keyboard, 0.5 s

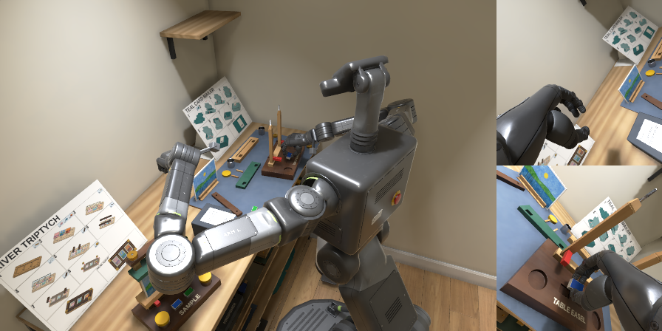R 127 941 1338, -20 94 28, -91 -29 31, 14, tips 15 33 124, 24 62 125, 6 62 125, -10 42 56, -22 41 51. L -273 684 893, -14 97 22, 51 26 -82, 24, tips 15 -27 124, 24 -66 125, 6 -66 125, -10 -41 66, -22 -40 59. Base. Camera 1860, -4 59 80, 100 7 0

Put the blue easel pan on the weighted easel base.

R> a1 f2 w1 x14 L> x1
